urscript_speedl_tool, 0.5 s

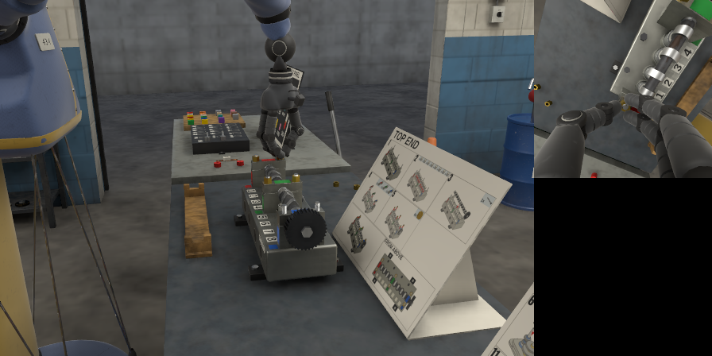R 33 332 1235, 0 100 1, -84 1 -55, 3, tips 0 -14 176, 15 11 177, -15 12 177. Base. Camera 513, -1 31 95, 100 2 0

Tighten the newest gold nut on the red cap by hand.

speedl(in_tool([0.006, 0.003, 0.000, 0.01, 0.00, 1.78]), a=5)
rq_move(255)
set_thumb([0.000, 0.000, 0.000])
set_index([0.000, 0.000, 0.000])
set_middle([0.000, 0.000, 0.000])
set_base([0.000, 0.000, 0.000])
